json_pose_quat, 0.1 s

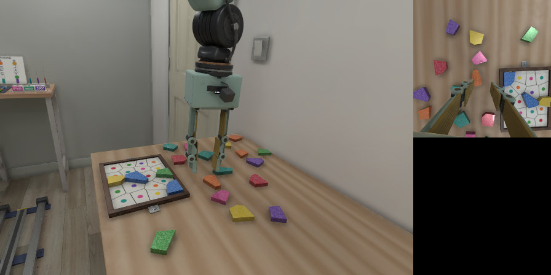R 746 198 66, -1 1 -100, -98 18 1, 52. Camera 470 -276 356, 47 81 -37, 88 -48 7
{"arm": {"position": [0.746, 0.198, 0.066], "rotation": [0.002, 0.641, -0.767, -0.007], "gripper": 0.052}}

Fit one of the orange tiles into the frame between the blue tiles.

{"arm": {"position": [0.760, 0.189, 0.059], "rotation": [0.000, 0.626, -0.780, -0.002], "gripper": 0.053}}
